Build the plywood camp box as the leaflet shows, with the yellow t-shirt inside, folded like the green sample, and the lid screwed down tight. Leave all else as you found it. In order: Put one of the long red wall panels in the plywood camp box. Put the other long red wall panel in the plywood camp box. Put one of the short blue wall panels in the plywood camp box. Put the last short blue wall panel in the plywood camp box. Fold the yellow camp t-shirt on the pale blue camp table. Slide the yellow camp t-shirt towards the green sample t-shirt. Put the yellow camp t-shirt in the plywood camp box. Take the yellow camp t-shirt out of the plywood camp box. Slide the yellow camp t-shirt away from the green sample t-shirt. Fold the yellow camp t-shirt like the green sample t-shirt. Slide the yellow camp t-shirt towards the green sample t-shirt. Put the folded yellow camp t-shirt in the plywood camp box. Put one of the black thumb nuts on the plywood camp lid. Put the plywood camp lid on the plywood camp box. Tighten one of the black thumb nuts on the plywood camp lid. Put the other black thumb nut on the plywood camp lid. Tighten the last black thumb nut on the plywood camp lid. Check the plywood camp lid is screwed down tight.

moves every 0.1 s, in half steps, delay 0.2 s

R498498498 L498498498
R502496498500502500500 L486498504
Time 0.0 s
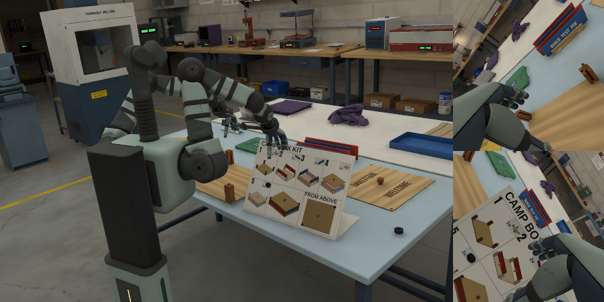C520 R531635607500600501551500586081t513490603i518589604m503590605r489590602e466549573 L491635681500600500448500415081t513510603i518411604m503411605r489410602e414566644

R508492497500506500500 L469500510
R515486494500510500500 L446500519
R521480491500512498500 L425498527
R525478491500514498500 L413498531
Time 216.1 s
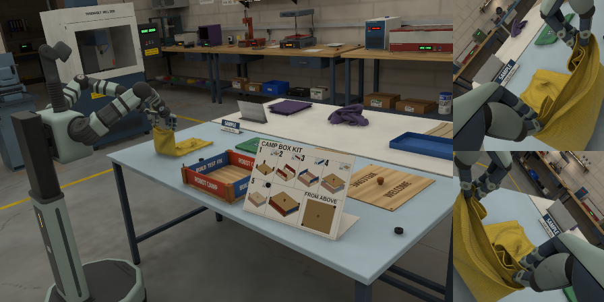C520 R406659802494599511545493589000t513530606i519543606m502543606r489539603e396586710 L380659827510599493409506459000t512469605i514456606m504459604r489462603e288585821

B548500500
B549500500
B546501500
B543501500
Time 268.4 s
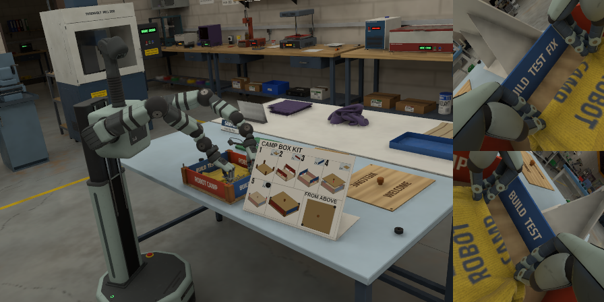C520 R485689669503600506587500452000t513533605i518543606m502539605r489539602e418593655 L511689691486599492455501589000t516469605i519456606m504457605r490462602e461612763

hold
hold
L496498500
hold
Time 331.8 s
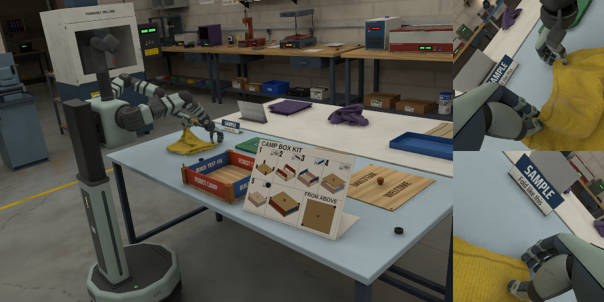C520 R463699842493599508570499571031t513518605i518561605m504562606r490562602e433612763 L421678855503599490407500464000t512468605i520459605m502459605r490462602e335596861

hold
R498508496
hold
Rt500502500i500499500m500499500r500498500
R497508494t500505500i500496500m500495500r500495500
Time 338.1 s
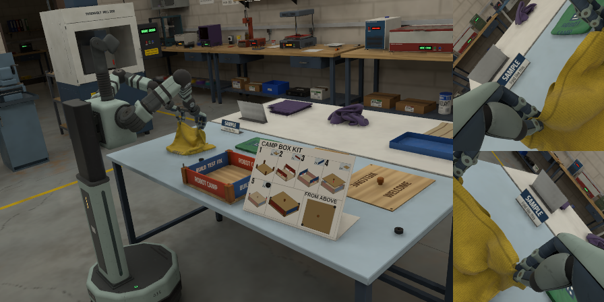C520 R444666818491599506560501580000t513532605i517541605m505540606r489538603e437581736 L414665852505599491412500453000t512468605i520460605m502459606r490462602e329588861

R507484491 L493488509
R507486491 L495488507
R507488493 L495488507500500502500
R505490493 L497492504
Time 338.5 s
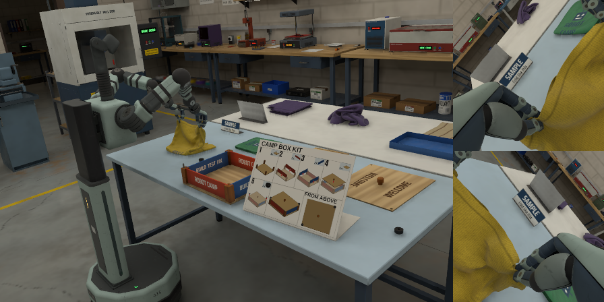C520 R446664817492599506561500579000t513532605i517541605m505540606r489538603e437579734 L413663854506599491412500452000t512468605i520460605m502459606r490462602e327587861

L498496502
hold
R498498498 L498498498
hold
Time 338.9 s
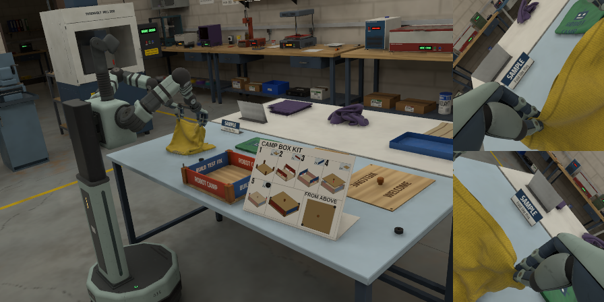C520 R447662816492599506561500579000t513532605i517541605m505540606r489538603e437578733 L413662855505599491412500452000t512468605i520460605m502459606r490462602e326586861

hold
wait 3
B498500500
B490500500
B478500500
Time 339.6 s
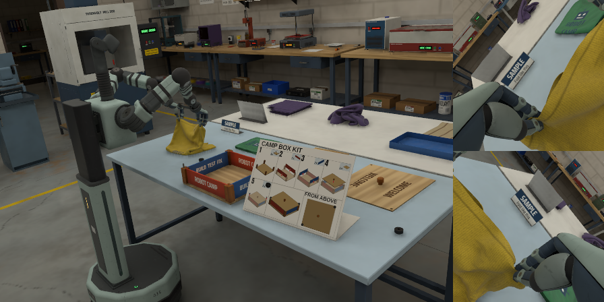C520 R447662816492599506561500579000t513532605i517541605m505540606r489538603e437578733 L413662855505599491412500452000t512468605i520460605m502459606r490462602e326586861

B466500500
B455499501
B446499501
B440499501
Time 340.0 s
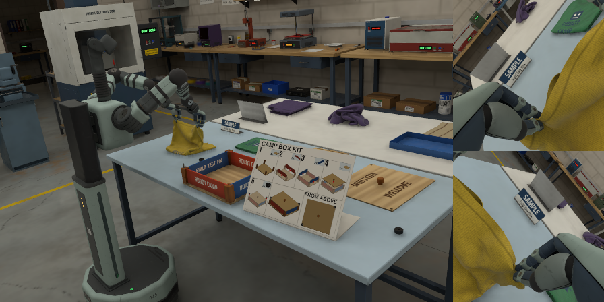C520 R441662811491599506561501579000t513532605i517541605m505540606r489538603e430578727 L407662850504599490412499452000t512468605i520460605m502459606r490462602e319586855

B437500500
B435500500
B435499501
B440499501
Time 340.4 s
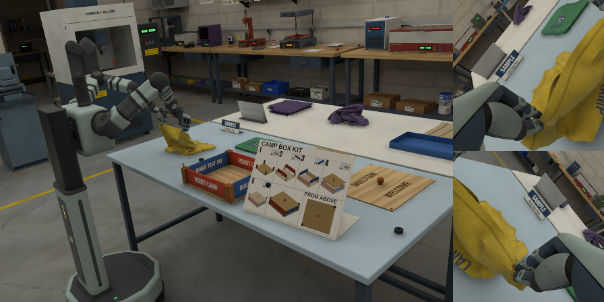C520 R421661794492599506561500580000t513532605i517541605m505540606r489538603e411578711 L387661833505599491412500452000t512468605i520460605m502459606r490462602e300586839

B445500501
B453500500
B462499500
B473500500
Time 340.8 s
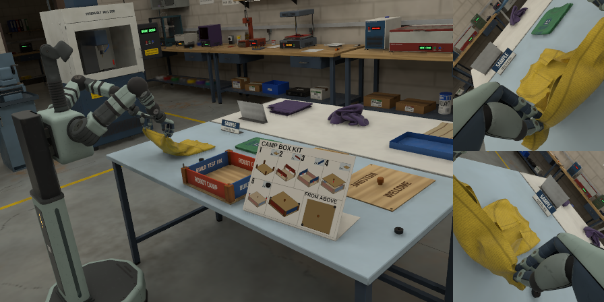C520 R401661777492599506560500580000t513532605i517541605m505540606r489538603e391578694 L366661816505599491413500452000t512468605i520460605m502459606r490462602e280586821

B485500500
hold
hold
hold
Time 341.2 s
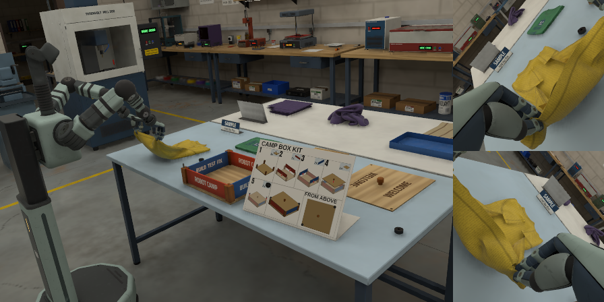C520 R391661768492599506560500580000t513532605i517541605m505540606r489538603e382579686 L357661808505599491413500452000t512468605i520460605m502459606r490462602e271587813

hold
hold
hold
hold
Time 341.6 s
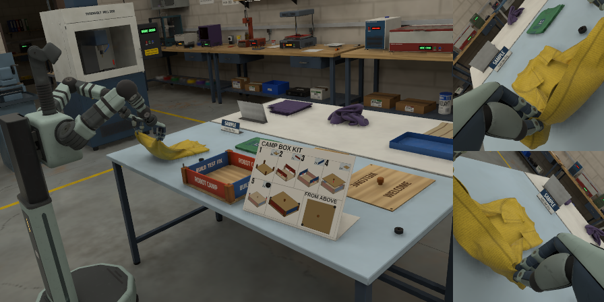C520 R392662769492599506560501580000t513532605i517541605m505540606r489538603e382578686 L358662809504599490413499451000t512468605i520460605m502459606r490462602e271586813

hold
R500500500
L498498498
hold
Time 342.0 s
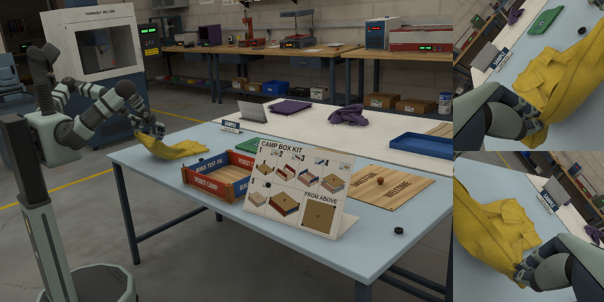C520 R392662769492599506560500580000t513532605i517541605m505540606r489538603e382578686 L357662808505599491413500451000t512468605i520460605m502459606r490462602e271586813

hold
R495506495 L495506495
R491516489 L491516491
R486526486 L484526486
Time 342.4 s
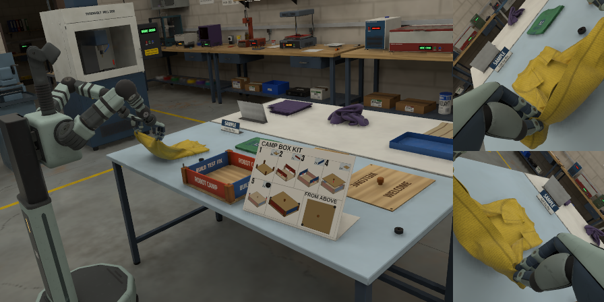C520 R392662769492599506560500580000t513532605i517541605m505540606r489538603e382578686 L357662808505599491413500452000t512468605i520460605m502459606r490462602e270586813

R482532482 L482532482
R480534480 L480534480
R480536480 L480536480
R480536482 L480536482
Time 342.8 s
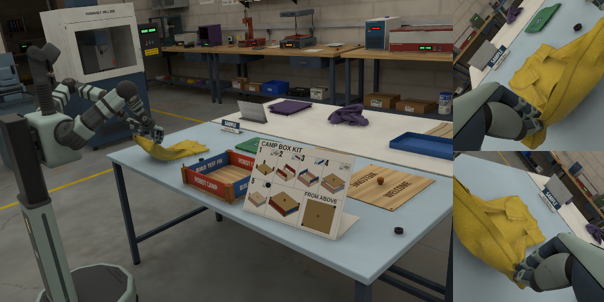C520 R389667766492599506560500580000t513532605i517541605m505540606r489538603e383580686 L355667806505599491413500451000t512468605i520460605m502459606r490462602e270588814

R480538482 L482538482
R482538482 L482538484
R484538484 L484538486
R484540488 L484540486
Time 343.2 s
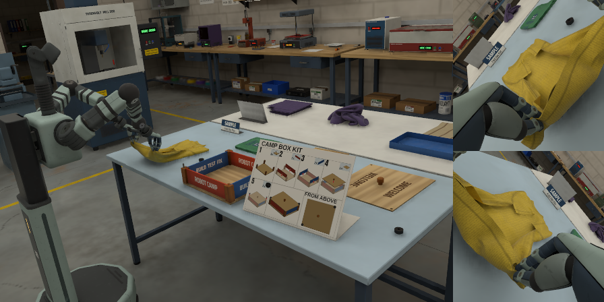C520 R385675763492599506561500580000t513532605i517541605m505540606r489538603e384583687 L351675802505599491413500451000t512468605i520460605m502459606r490462602e270592815

R484542488 L486540488
R489542489 L487542490e505534509
R489540489 L489540489
R491532493 L491532491
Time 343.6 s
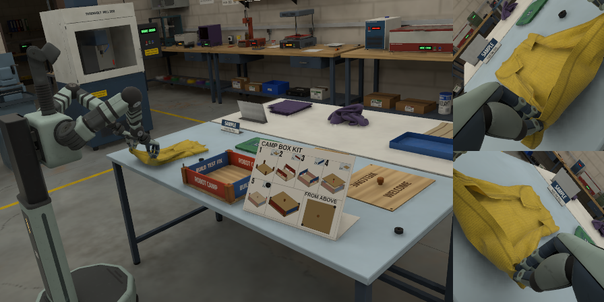C520 R382684760492599506561500580000t513532605i517541605m505540606r489538603e386588689 L347684799505599491413499451000t512468605i520460605m502459606r490462602e272596817

R493522493 L493522493
R495510495 L496510497
hold
hold
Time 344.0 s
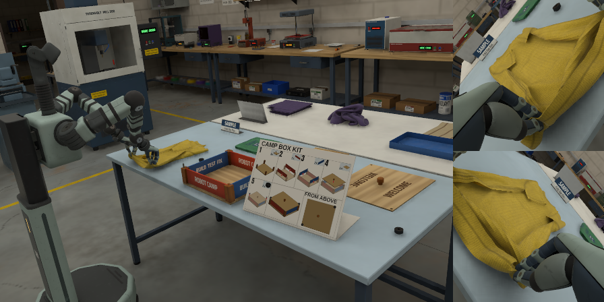C520 R380691758492599506561500580000t513532605i517541605m505540606r489538603e387592691 L346691798505599491413500451000t512468605i520460605m502459606r490462602e273601818

hold
hold
R500498500
R502498500e505510495 L502500500
Re505510495
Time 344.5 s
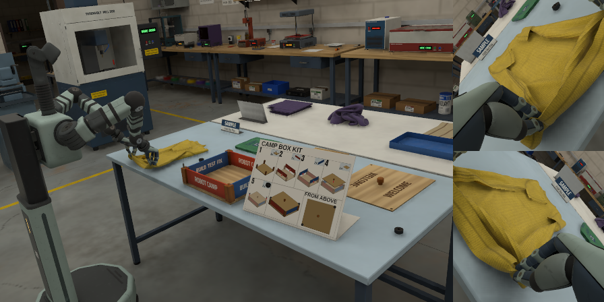C520 R380692758492599506561500580000t513532605i517541605m505540606r489538603e388593691 L346692798505599491413500451000t512468605i520460605m502459606r490462602e272602818

L500498498500502500500
hold
hold
hold
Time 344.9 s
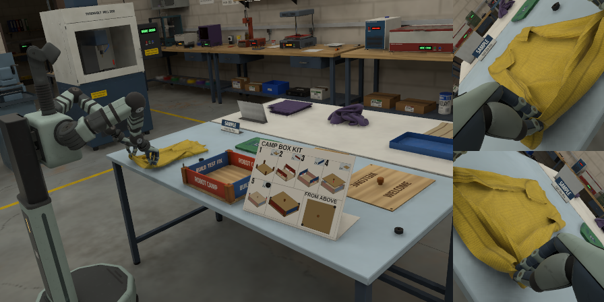C520 R381692758492599506561500580000t513532605i517541605m505540606r489538603e388594690 L346692798505599491412500452000t512468605i520460605m502459606r490462602e273602818

R496504497 L498504496
R493510495 L493508493
R491516493 L491514491502500498500
R489518491502500500500 L489518491
R489514491 L489516491
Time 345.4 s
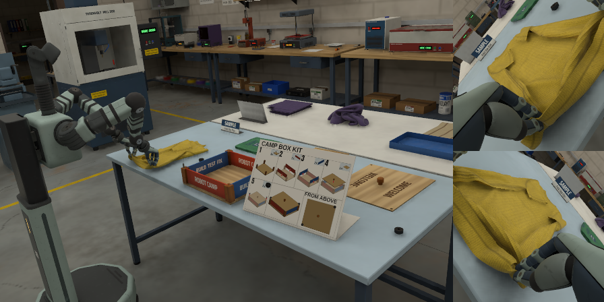C520 R380693758492599506561500580000t513532605i517541605m505540606r489538603e388594691 L345693797505599490412499452000t512468605i520460605m502459606r490462602e273603818

R491510493 L493510493
R496506497 L495504495
L498502496
R500498498
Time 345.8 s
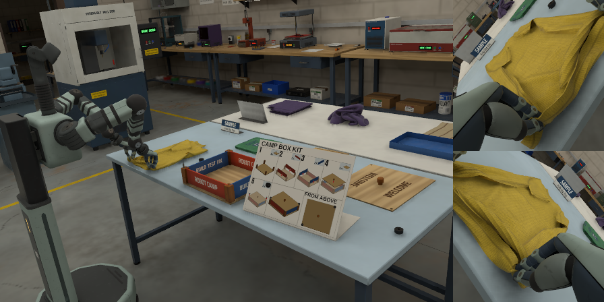C520 R378696757492599507561500580000t513532605i517541605m505540606r489538603e389597691 L344696796506599491412501452000t512468605i520460605m502459606r490462602e273605819

hold
hold
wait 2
R496500497498500502500t502521491i499490495m499495497r500503500 L498498496498500502500t503479491i497511495m502505497r500498500
R493500495t501507496i500502499m499506499r499509501 L495500495t502493496i499499499m501495499r499493500
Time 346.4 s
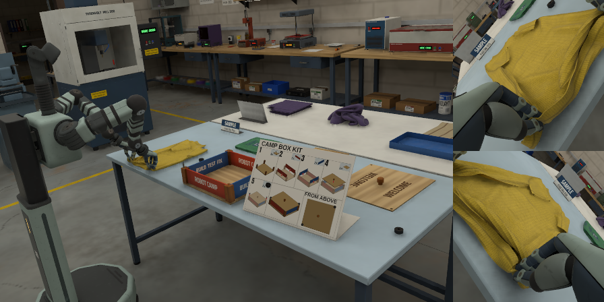C520 R378697757492599507561500580000t513532605i517541605m505540606r489538603e389597691 L344697796506599491412501452000t512468605i520460605m502459606r490462602e273605819

R493500493496500502500t500491499i501515500m499515500r498519500 L491500495498500504500t501509499i500485500m500485500r499480501
R491500491494500503500t500484500i501518500m500519500r500518500 L489500491497500506500t501515500i501481500m501483500r499479501
R489500491495500505500t500482501i500518500 L489500491497500506500t501517501i500480500m501485500r500485500
R489500489495498505500t500490501i500509500m500509500r501508499 L489500491497500506500t500510500i500490500r501493499
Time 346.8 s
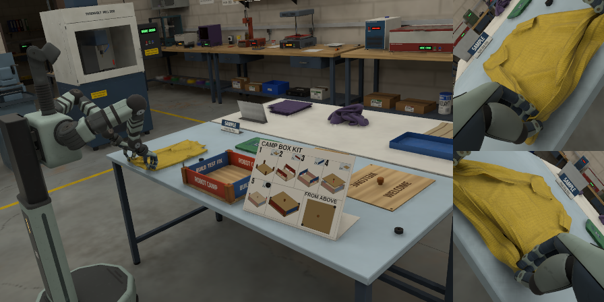C520 R377697755490599504561503579006t513530604i518549605m504549605r488550603e389597692 L342697795503599490412498452007t512470604i518452605m502450605r489449603e273605819

R491500489493498505500t500497500 L489500491495500509500t500503500i500497500
R491500489493500505500 L491500489495502509500
R491500491495500505500 L491500491497502506500r500499500
R489502489495500505500 L489500491497500506500
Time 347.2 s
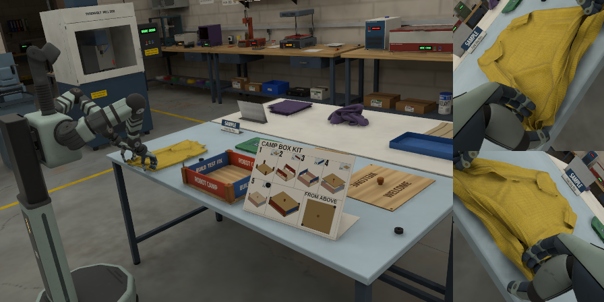C520 R375697753486599499560509580032t512517605i518562605m504561605r489561602e388596692 L340697793497599486412491453033t513483604i518438605m504438605r489439602e274603818

R489502489495500505500 L489500491497500506500
R491500489495498505500 L489500491497500506500
R493500491494498503500 L491500491497500506500
R493500495496500502500 L493500493m500501500
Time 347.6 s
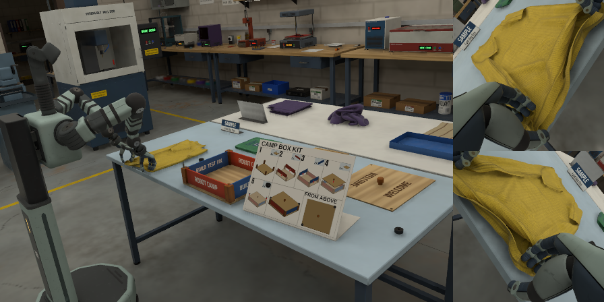C520 R373698751483598495559514579032t512517604i518562605m504561605r489561602e388595692 L338697791492598484413486453032t512483605i518438605m504438605r489438602e275602818

hold
R498498498
hold
hold
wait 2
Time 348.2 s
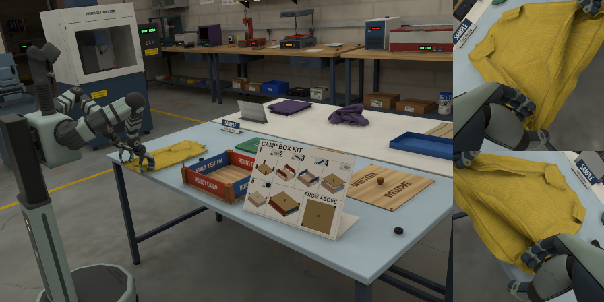C520 R372698751481598493559517579032t512517604i518562605m504561605r489561602e388594693 L337698791490598483413483454032t512483605i518438605m504439605r489438602e275602817

R500482498 L498484498
R500464498 L500464498498502500500
R500442500 L502442500
R506428503500498498500 L505428505e479460492
R518426512502498496500 L516426516502500498500e481466492
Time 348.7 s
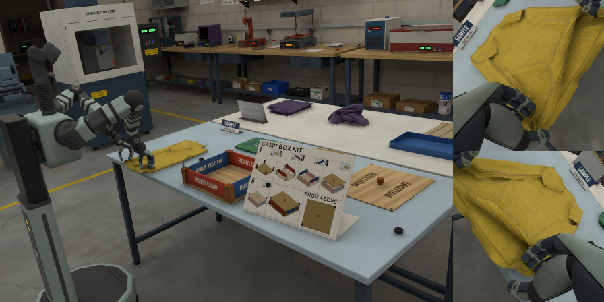C520 R372693750481598493559517579032t512517604i518562605m504561605r489561602e387592691 L337693791490598482413482455032t512483605i518438605m504439605r489438602e274599817

R531434522505500495500 L529434527503500494500
R540444531507502495500 L539444536505498491500
R544448535507502493500 L543450539505498491500
R546450535507502493500 L543450541505500491500
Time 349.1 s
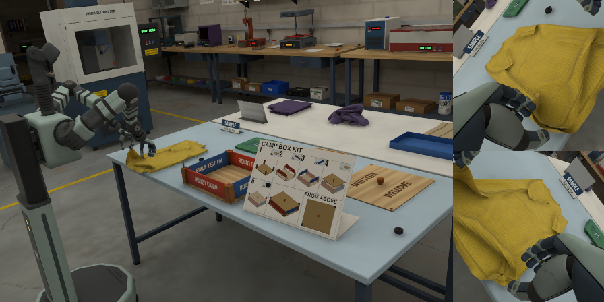C520 R377678754484599496559513580032t512517604i518562605m504561605r489561602e384582686 L341678795493598484412486454032t512483605i518438605m504439605r489438602e269592815

R546450535509500493500 L543448541507500491500
R546448535509500493500 L543450541507498491500
R544450533507502495500 L543452539505498491500
R536462528507502495500e500502504 L534460530503500492500
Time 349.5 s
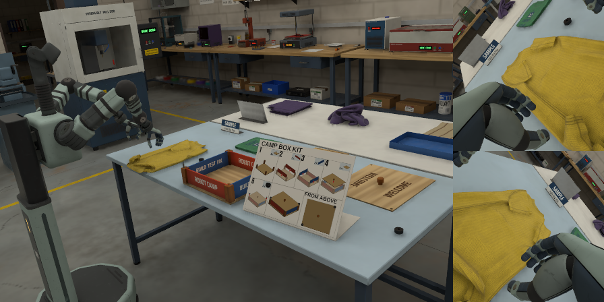C520 R387667763489599501560506580032t512517604i518562605m504561605r489561602e382579684 L351667805499599488412494453032t512483605i518438605m504439605r489438602e269588814

R525472521 L523472521503500494500
R511484509 L512484513
hold
hold
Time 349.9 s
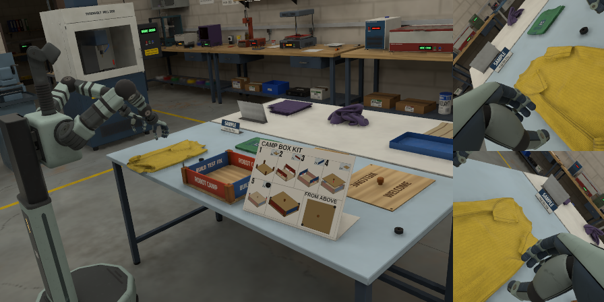C520 R395659768491599505560501580032t512517604i518562605m504561605r489561602e382578684 L358660811504599490412499452032t512483605i518438605m504439605r489438602e270586813

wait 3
L498500498
L498500496
hold
hold
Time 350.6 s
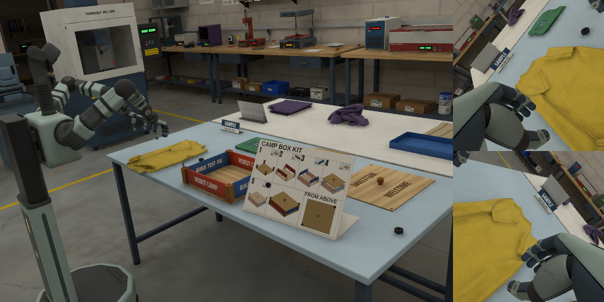C520 R395659768492599506560501580032t512517604i518562605m504561605r489561602e382578684 L358660811504599490412499452032t512483605i518438605m504439605r489438602e270585812

hold
R493508495 L493508493
R485518492502500500500 L488518485
R476530487 L481528476e499518510
R470538483 L476536471
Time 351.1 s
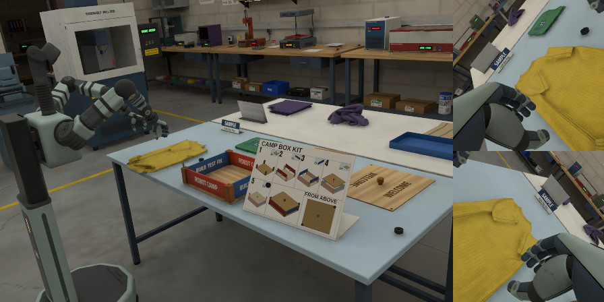C520 R394660768492599506560501580032t512517604i518562605m504561605r489561602e382578684 L358660811504599490412499452032t512483605i518438605m504439605r489438602e270586813

R468542484 L474542467
R468542484 L476542467
R468542482 L476540467
R470540483502500500500 L476538469502498498500
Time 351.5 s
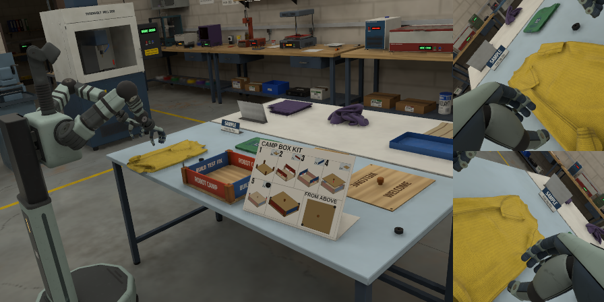C520 R389668765492599506561500580032t512517604i518562605m504561605r489561602e383580685 L354668805504599490412499452032t512483605i518438605m504439605r489438602e270589814

R474534485 L481532474
R480522488 L486522482500500500500
R489510493 L493512489
hold
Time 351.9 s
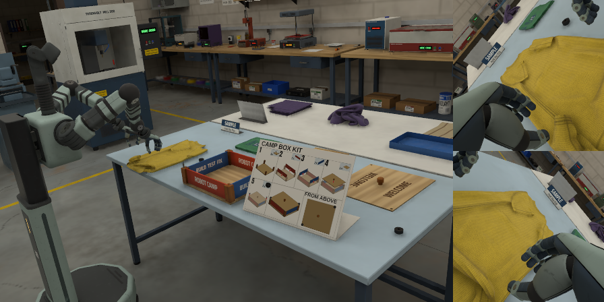C520 R383677762492599507561499580032t512517604i518562605m504561605r489561602e384583688 L349676799505599491412500452032t512483605i518438605m504439605r489438602e271592815

hold
hold
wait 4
R502502504498500500500 L507500505498498502500
R507508511496502502500 L514504512
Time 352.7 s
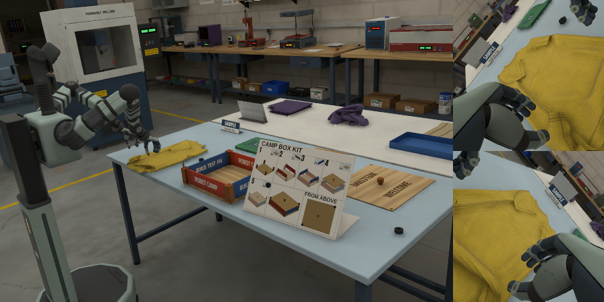C520 R381678762492599507561500580032t512517604i518562605m504561605r489561602e385584688 L348678798505599491412500452032t512483605i518438605m504439605r489438602e271593816

R514512518495504505500 L522510519497496504500
R517514522493506507500 L527514525495494509500
R519514522491506507500 L531514524495494509500
R519514522493506507500e499522526 L531512524495494509500
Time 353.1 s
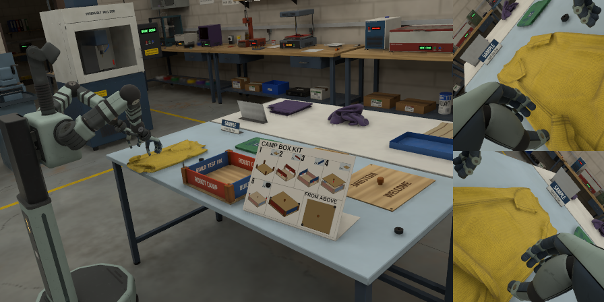C520 R383680764490599505562503579032t512517604i518562605m504561605r489561602e384585691 L351679800503599489413497450032t512483605i518438605m504439605r489438602e274593815

R519514522493508507500e499526528 L531514524495494509500
R519514522493508505500 L529514525495494509500
R517516522493506505500 L527516525495494507500
R514522518493504507500 L525520523497494506500
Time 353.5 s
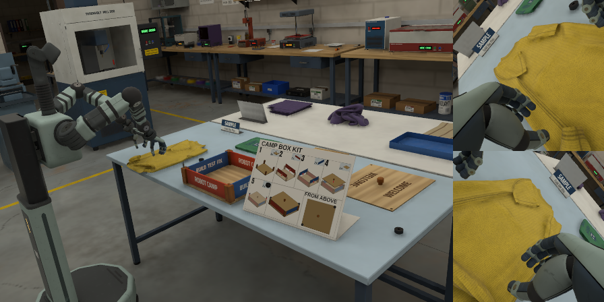C520 R388683769485599499565511575032t512517604i518562605m504561605r489561602e384589696 L358683806496599485416489447032t512483605i518438605m504439605r489438602e281595813

R507532509 L516528512498496504500
R502538502498502500500 L504534502
R498540498 L498538498500500500500
R493540495 L493538495e507534505
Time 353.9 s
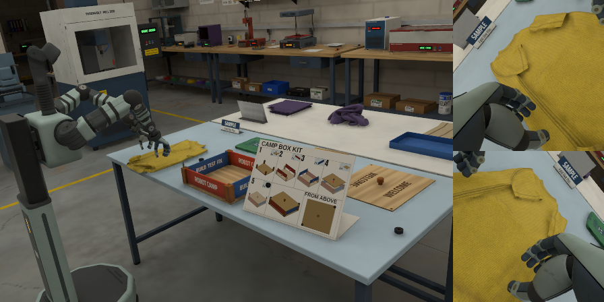C520 R391688773480598494567518572032t512517604i518562605m504561605r489561602e383594702 L363688811492598482419483444032t512483605i518438605m504439605r489438602e288599811

R488532487502500500500 L484530488
R480520480 L477518479
R475510475 L470508471
R472502471 L466502468
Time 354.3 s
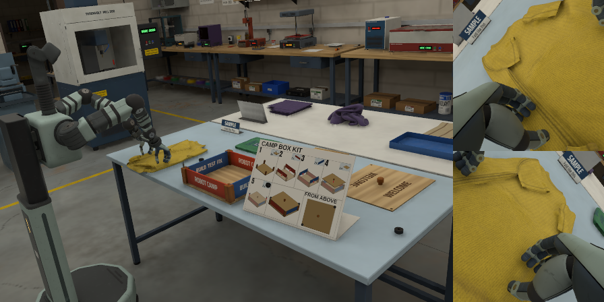C520 R390697772481598494567517572032t512517604i518562605m504561605r489561602e384599704 L362696810492598481419483444032t512483605i518438605m504439605r489438602e288605812

R470498471 L466498470
R471498473 L466498470
R471498473 L466500470
R470498471 L466500470
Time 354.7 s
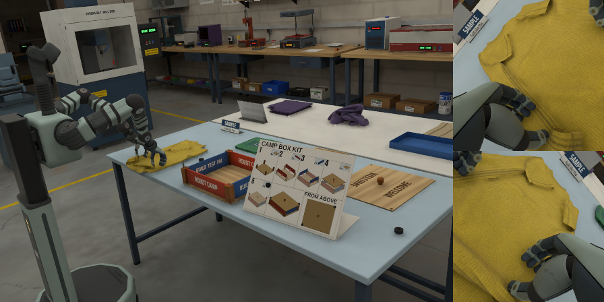C520 R384698767481598495568517572032t512517604i518562605m504561605r489561602e384598702 L356697804492598482419483444032t512483605i518438605m504439605r489438602e285604814

R470500471 L466500468
R472500469e505502491 L466500468
R470500469 L466500468
R470500469 L468500468
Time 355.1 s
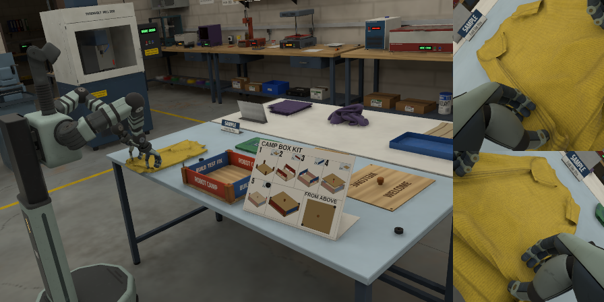C520 R378698761481598495568517572032t512517604i518562605m504561605r489561602e385596700 L349697797492598482419483444032t512483605i518438605m504439605r489438602e283602815

R470498469 L468500468
R470498469 L466498468
R470500469 L466498468e496504502
R470500467 L468500468
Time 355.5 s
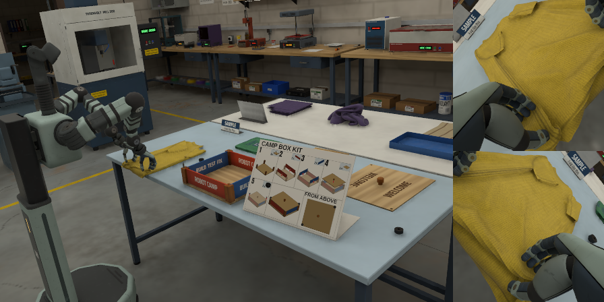C520 R372698755481598495568517571032t512517604i518562605m504562605r489561602e385595699 L342697791492598482419483444032t512483605i518438605m504439605r489438602e281601815

R470496469 L468498470
R473492473500498500500 L470492471
R482478482 L481478480
R493462491 L493466491
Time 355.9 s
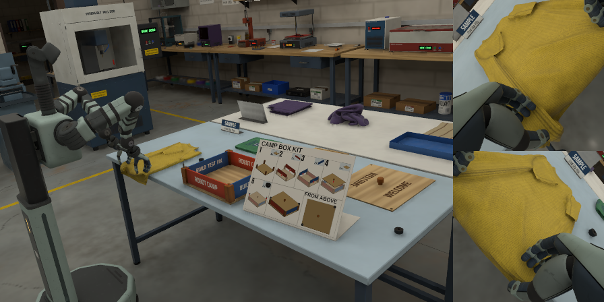C520 R365698748481598495568517571032t512517604i518562605m504562605r489561602e385594699 L335697784492598482419483444032t512483605i518438605m504439605r489438602e281601815

R500456498 L500460500
R504456503 L504460503
R513462510503498496500 L513464510502502496500
R522470517507496493500e505492477 L520470518505506491500
